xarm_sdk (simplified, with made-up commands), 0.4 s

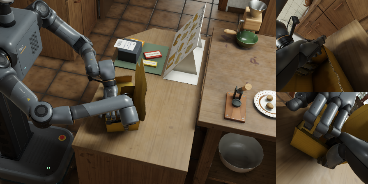R 632 -138 828, 5 0 -100, -23 97 -1, 5, tips 16 36 123, 24 57 124, 6 59 123, -14 61 121. L 549 -103 865, 16 -1 -99, -33 94 -7, 0, tips 66 -95 80, 27 -81 105, 6 -89 110, -16 -79 106. Base. Camera 861 -1196 2179, -12 69 -72, 98 21 4
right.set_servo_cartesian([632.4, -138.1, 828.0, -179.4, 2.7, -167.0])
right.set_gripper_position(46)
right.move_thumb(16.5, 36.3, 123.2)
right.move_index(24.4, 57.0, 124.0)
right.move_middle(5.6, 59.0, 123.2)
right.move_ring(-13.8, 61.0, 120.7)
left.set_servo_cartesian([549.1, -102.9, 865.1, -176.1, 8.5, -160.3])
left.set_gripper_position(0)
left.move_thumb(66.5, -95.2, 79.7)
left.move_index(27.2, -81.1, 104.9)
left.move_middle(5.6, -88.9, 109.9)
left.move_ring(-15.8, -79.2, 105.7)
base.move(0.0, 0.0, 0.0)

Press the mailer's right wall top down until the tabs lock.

right.set_servo_cartesian([634.2, -138.8, 823.1, -179.6, 2.2, -167.1])
right.set_gripper_position(0)
right.move_thumb(20.5, 56.3, 115.2)
right.move_index(23.9, 48.0, 120.5)
right.move_middle(5.6, 52.5, 120.2)
right.move_ring(-13.8, 57.5, 119.2)
left.set_servo_cartesian([548.9, -99.6, 845.4, -180.9, 7.1, -161.0])
left.move_thumb(67.2, -95.1, 79.1)
left.move_index(27.1, -81.6, 105.3)
left.move_middle(5.6, -74.7, 112.9)
left.move_ring(-16.0, -79.1, 105.6)
